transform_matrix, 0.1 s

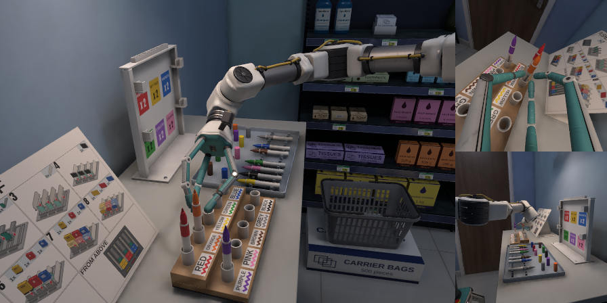R 639 101 104, -2 91 -42, 100 0 -4, 18, tips 0 -21 200, 10 7 198, -11 7 198. Base. Camera 450 578 487, 22 -86 -46, -97 -24 -3
matrix: 0.034 0.999 -0.020 0.639 0.420 0.004 0.908 0.101 0.907 -0.040 -0.420 0.104; gripper: 0.018; thumb: 0.000 -0.021 0.200; index: 0.010 0.007 0.198; middle: -0.011 0.007 0.198
base: 0.000 0.000 0.000

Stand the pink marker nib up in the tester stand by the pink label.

matrix: 0.177 0.983 0.051 0.638 0.514 -0.136 0.847 0.071 0.839 -0.123 -0.530 0.118; gripper: 0.024; thumb: 0.000 -0.019 0.200; index: 0.016 0.009 0.199; middle: -0.016 0.009 0.199
